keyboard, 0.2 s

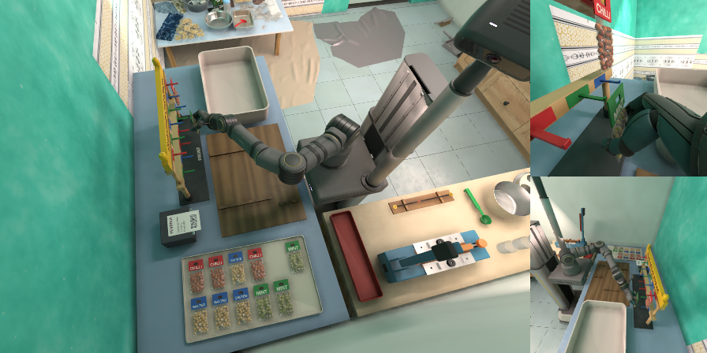R -281 910 688, -72 69 -12, -20 -3 98, 20, tips 13 16 104, 13 60 105, 5 36 59. Base. Camera 1001, 3 90 44, 100 -3 0

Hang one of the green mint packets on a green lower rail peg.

> a4 s2 x4
